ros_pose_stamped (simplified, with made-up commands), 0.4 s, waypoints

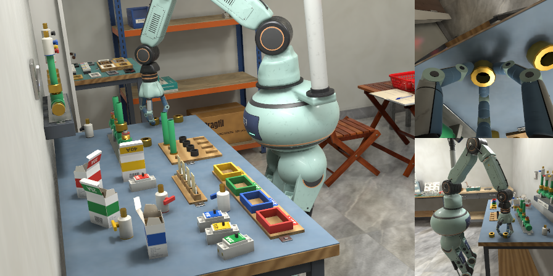R 397 -234 22, 0 -1 -100, -58 81 -1, 32, tips 0 -26 146, 20 12 146, -20 12 146. Base. Camera 714 1767 574, -24 -92 -30, -96 27 -8
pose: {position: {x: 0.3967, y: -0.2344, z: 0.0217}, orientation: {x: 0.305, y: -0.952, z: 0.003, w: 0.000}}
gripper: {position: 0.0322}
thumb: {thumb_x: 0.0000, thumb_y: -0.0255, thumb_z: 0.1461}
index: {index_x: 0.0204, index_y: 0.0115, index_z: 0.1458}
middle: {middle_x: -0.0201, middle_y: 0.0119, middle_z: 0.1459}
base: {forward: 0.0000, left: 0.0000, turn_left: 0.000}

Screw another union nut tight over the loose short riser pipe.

pose: {position: {x: 0.4018, y: -0.2284, z: 0.0512}, orientation: {x: 0.313, y: -0.950, z: 0.004, w: 0.000}}
gripper: {position: 0.0174}
thumb: {thumb_x: 0.0000, thumb_y: -0.0104, thumb_z: 0.1397}
index: {index_x: 0.0030, index_y: 0.0014, index_z: 0.1366}
middle: {middle_x: -0.0022, middle_y: 0.0014, middle_z: 0.1365}
